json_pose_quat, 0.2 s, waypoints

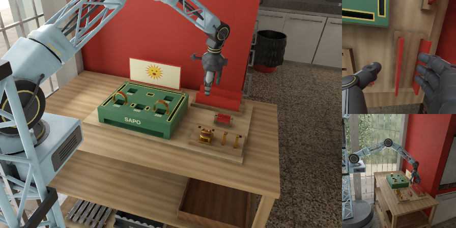R 812 -425 146, 11 0 -99, 99 -5 11, 83, tips 0 -54 176, 30 52 178, 0 52 178, -30 52 178. Camera -403 -508 777, 81 18 -56, 24 -97 4
{"arm": {"position": [0.812, -0.425, 0.146], "rotation": [0.038, 0.723, 0.689, 0.040], "gripper": 0.083, "thumb": [0.000, -0.054, 0.176], "index": [0.030, 0.052, 0.178], "middle": [0.000, 0.052, 0.178], "ring": [-0.030, 0.052, 0.178]}}

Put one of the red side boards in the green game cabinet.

{"arm": {"position": [0.823, -0.435, 0.131], "rotation": [0.043, 0.735, 0.676, 0.042], "gripper": 0.084, "middle": [0.000, 0.052, 0.179]}}
